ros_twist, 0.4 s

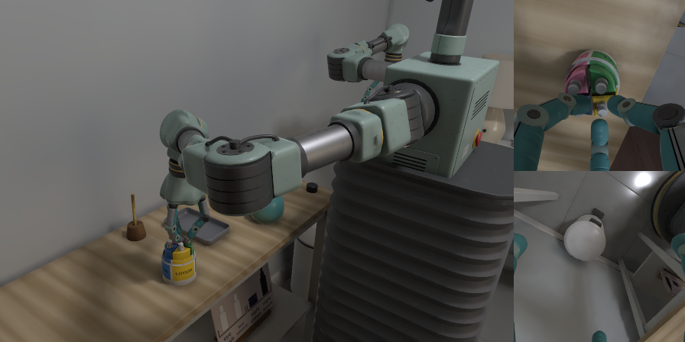R 326 -560 229, 0 0 -100, 0 100 0, 142, tips 0 -82 147, 71 41 147, -71 41 147. L 391 444 124, 4 3 -100, -71 -70 -5, 19, tips 0 18 146, 15 -9 146, -15 -8 146. Base. Camera -203 1010 657, 52 -74 -42, -81 -59 4

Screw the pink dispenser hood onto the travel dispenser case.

right_twist: {linear: {x: 0.001, y: -0.001, z: -0.001}, angular: {x: 0.00, y: 0.00, z: 0.00}}
right_gripper: {position: 0.142}
right_thumb: {thumb_x: 0.000, thumb_y: 0.000, thumb_z: 0.000}
right_index: {index_x: 0.000, index_y: 0.000, index_z: 0.000}
right_middle: {middle_x: 0.000, middle_y: 0.000, middle_z: 0.000}
left_twist: {linear: {x: 0.128, y: -0.245, z: 0.030}, angular: {x: -0.07, y: -0.02, z: 1.63}}
left_gripper: {position: 0.072}
left_thumb: {thumb_x: 0.000, thumb_y: 0.076, thumb_z: 0.001}
left_index: {index_x: 0.067, index_y: -0.038, index_z: 0.000}
left_middle: {middle_x: -0.065, middle_y: -0.040, middle_z: 0.001}
cmd_vel: {linear: {x: 0.000, y: 0.000}, angular: {z: 0.000}}
